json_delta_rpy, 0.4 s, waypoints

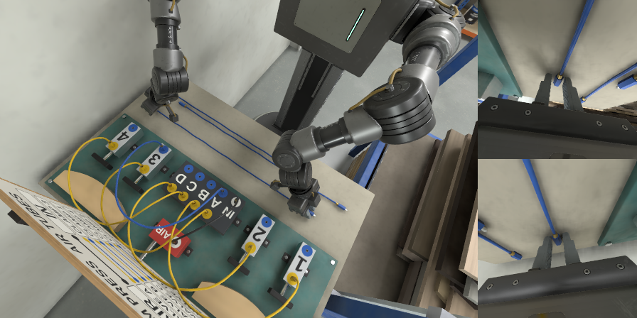R 580 -399 15, 2 -53 -85, 100 3 0, 21. L 562 288 15, -1 53 -85, -100 -3 0, 21. Base. Camera 865 160 768, -37 -20 -91, -59 80 7

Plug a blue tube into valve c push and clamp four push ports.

{"right": {"position": {"x": 0.3, "y": -0.1, "z": -1.2}, "rotation": {"roll": 0.0, "pitch": 0.0, "yaw": -0.5}, "grip": 0.00}, "left": {"position": {"x": -0.1, "y": -0.1, "z": -1.2}, "rotation": {"roll": 0.0, "pitch": 0.2, "yaw": 0.0}, "grip": 0.00}, "base": {"forward": -0.1, "left": 0.0, "turn_left": 0.0}}
